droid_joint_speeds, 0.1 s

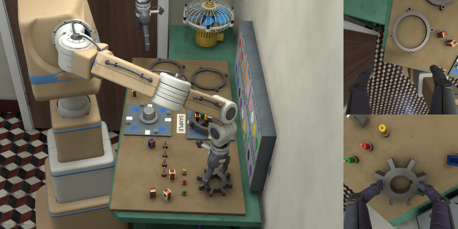R joints 83 41 -123 61 -53 12 81, 428 -446 857, 0 0 -100, 82 58 0, 71, tips 0 -45 146, 0 43 146. L joints 108 37 -123 119 -64 2 -102, 337 269 988, 0 0 -100, 0 -100 0, 126, tips 0 75 146, 0 -74 147. Torso joints 607. Base. Camera -10 -1384 2049, 21 72 -66, 97 -26 3

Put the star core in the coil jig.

[0.36, 0.17, -0.05, 0.64, -0.17, -0.18, -0.39, 0.55, 0.000, 0.000, 0.000, 0.000, 0.000, 0.000, 0.00, 0.01, 0.00, 0.01, 0.00, -0.01, 0.01, 0.00, 0.000, 0.000, 0.000, 0.000, 0.000, 0.000, 0.001, 0.000, 0.000, 0.00]
